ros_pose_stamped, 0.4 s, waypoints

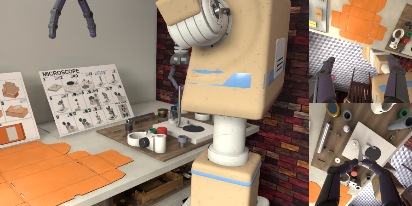R 309 -314 202, 0 0 -100, -98 -19 0, 7, tips 0 -12 145, 0 11 146. L 350 290 438, 0 0 -100, 0 -100 0, 126, tips 0 75 146, 0 -74 147. Base. Camera -214 899 452, 46 -86 -24, -88 -48 1
right_pose: {position: {x: 0.3094, y: -0.3138, z: 0.2017}, orientation: {x: -0.771, y: 0.637, z: 0.001, w: 0.002}}
right_gripper: {position: 0.0072}
right_thumb: {thumb_x: 0.0000, thumb_y: -0.0125, thumb_z: 0.1450}
right_index: {index_x: 0.0000, index_y: 0.0114, index_z: 0.1457}
left_pose: {position: {x: 0.3503, y: 0.2896, z: 0.4384}, orientation: {x: -1.000, y: 0.000, z: 0.001, w: 0.000}}
left_gripper: {position: 0.1261}
left_thumb: {thumb_x: 0.0000, thumb_y: 0.0746, thumb_z: 0.1460}
left_index: {index_x: 0.0000, index_y: -0.0741, index_z: 0.1465}
base: {forward: 0.0000, left: 0.0000, turn_left: 0.000}

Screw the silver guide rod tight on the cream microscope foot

right_pose: {position: {x: 0.3089, y: -0.3148, z: 0.2024}, orientation: {x: -0.648, y: 0.762, z: -0.002, w: -0.001}}
right_gripper: {position: 0.0000}
right_thumb: {thumb_x: 0.0000, thumb_y: 0.0086, thumb_z: 0.1335}
right_index: {index_x: 0.0000, index_y: -0.0190, index_z: 0.1272}
left_pose: {position: {x: 0.3502, y: 0.2898, z: 0.4384}, orientation: {x: -1.000, y: 0.000, z: 0.001, w: 0.001}}
base: {forward: 0.0002, left: -0.0003, turn_left: 0.000}
